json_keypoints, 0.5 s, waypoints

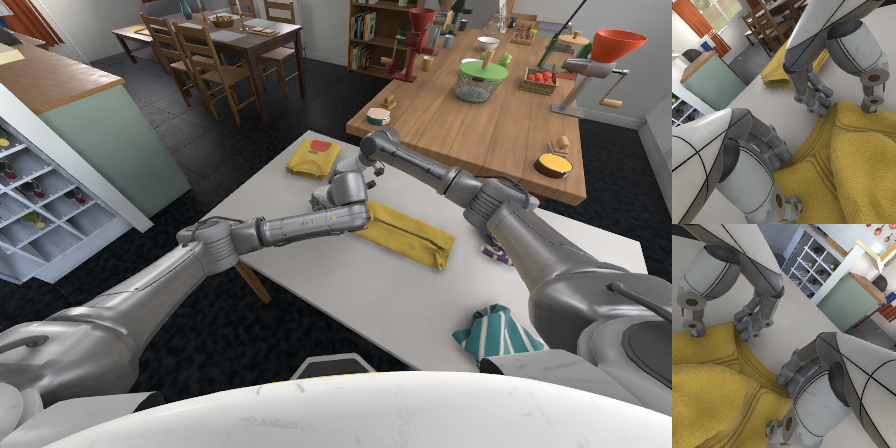R 718 -93 825, 0 0 -100, 25 97 0, 42, tips 14 22 134, 25 80 136, 7 80 135, -11 80 132. L 620 -27 825, 0 0 -100, -81 -58 0, 41, tips 14 -22 134, 25 -80 135, 6 -80 135, -12 -80 131. Base. Camera 131 -8 1413, 60 -5 -80, -9 -100 0
{"right": {"points": [718.2, -92.9, 945.3, 710.1, -122.7, 825.3, 725.6, -62.9, 825.3], "thumb": [13.8, 21.8, 134.4], "index": [24.8, 79.7, 135.6], "middle": [6.8, 79.9, 135.3], "ring": [-11.2, 80.5, 131.6]}, "left": {"points": [620.2, -26.1, 944.9, 595.4, -44.4, 824.9, 645.4, -8.6, 824.9], "thumb": [13.9, -21.9, 134.0], "index": [24.8, -79.5, 135.3], "middle": [6.3, -79.7, 135.4], "ring": [-11.5, -80.3, 131.3]}, "base": [0.0, 0.0, 0.000]}

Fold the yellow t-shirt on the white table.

{"right": {"points": [716.5, -94.0, 941.0, 708.4, -124.0, 821.0, 723.9, -64.0, 821.0], "thumb": [14.1, 22.1, 134.5], "index": [24.8, 79.8, 135.5], "middle": [6.7, 79.9, 135.3], "ring": [-11.1, 80.0, 131.5]}, "left": {"points": [620.6, -28.2, 942.0, 595.2, -45.6, 822.0, 645.4, -10.4, 821.9], "thumb": [14.2, -21.7, 134.0], "index": [24.7, -79.6, 135.3], "middle": [6.3, -79.7, 135.3], "ring": [-11.5, -80.4, 131.2]}}
